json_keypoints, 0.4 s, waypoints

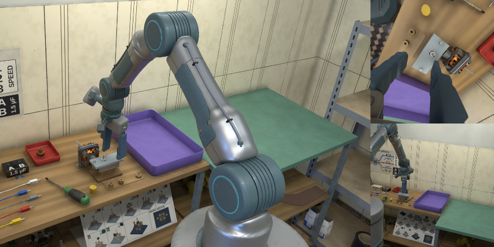R 633 -222 110, 13 -5 -99, 99 2 13, 54. Camera -208 717 930, 44 -76 -48, -82 -55 12
{"arm": {"points": [617.6, -215.9, 229.0, 596.0, -222.7, 105.5, 669.6, -221.6, 114.8]}}

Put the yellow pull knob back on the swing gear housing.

{"arm": {"points": [563.3, -152.5, 222.8, 584.4, -183.9, 105.0, 629.6, -147.1, 118.6]}}
